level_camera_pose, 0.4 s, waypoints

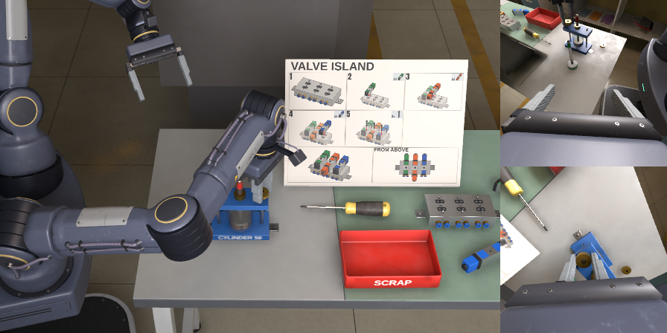R 22 1121 1131, 0 100 -1, -52 0 -85, 29. L -208 1058 1420, 35 65 -67, -91 6 -41, 110. Base. Camera 2037, 0 68 73, 100 0 0
R506780533500600499448500415029 L448765605535565433409506459110 B500500500

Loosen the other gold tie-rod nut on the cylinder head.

R506780533500600500511500401044
